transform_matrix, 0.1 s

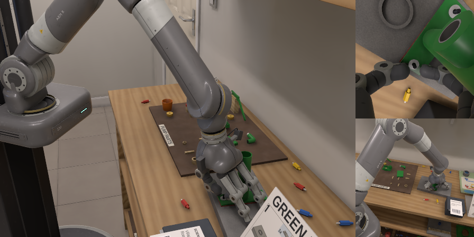R 656 -27 50, 16 7 -98, 89 -44 12, 14, tips 0 -20 157, 30 101 173, 0 18 160, -30 101 174. Camera 818 -793 675, -31 83 -46, 94 35 0
matrix: 0.422 0.892 0.161 0.656 0.897 -0.437 0.065 -0.027 0.129 0.117 -0.985 0.050; gripper: 0.014; thumb: 0.000 -0.020 0.157; index: 0.030 0.101 0.173; middle: 0.000 0.018 0.160; ring: -0.030 0.101 0.174

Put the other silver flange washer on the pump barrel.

matrix: 0.422 0.892 0.161 0.652 0.898 -0.436 0.064 -0.027 0.127 0.117 -0.985 0.073; index: 0.030 0.100 0.173
